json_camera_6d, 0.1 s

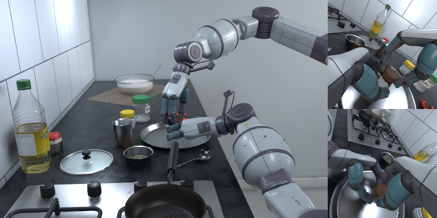R 44 37 1099, 2 95 32, -58 27 -77, 33, tips 21 28 153, 34 82 155, 9 82 154. L 50 80 1104, -45 20 87, 85 -18 49, 36, tips 21 -29 153, 30 -85 154, 6 -84 154. Camera 1358, -2 -95 -31
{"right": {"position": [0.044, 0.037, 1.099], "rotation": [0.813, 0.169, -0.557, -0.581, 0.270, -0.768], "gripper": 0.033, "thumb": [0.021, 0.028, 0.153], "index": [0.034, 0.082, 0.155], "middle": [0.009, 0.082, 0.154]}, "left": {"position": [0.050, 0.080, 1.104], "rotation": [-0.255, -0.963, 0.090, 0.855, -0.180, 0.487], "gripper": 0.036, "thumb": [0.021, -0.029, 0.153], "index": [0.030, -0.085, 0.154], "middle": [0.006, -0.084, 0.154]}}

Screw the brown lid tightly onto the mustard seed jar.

{"right": {"position": [0.043, 0.039, 1.100], "rotation": [0.640, 0.232, -0.733, -0.768, 0.217, -0.602], "gripper": 0.019, "thumb": [0.022, 0.038, 0.152], "index": [0.033, 0.077, 0.154], "middle": [0.009, 0.078, 0.153]}, "left": {"position": [0.050, 0.080, 1.104], "rotation": [-0.255, -0.963, 0.090, 0.854, -0.181, 0.488], "gripper": 0.021, "thumb": [0.024, -0.053, 0.147], "index": [0.029, -0.069, 0.150], "middle": [0.006, -0.077, 0.152]}}
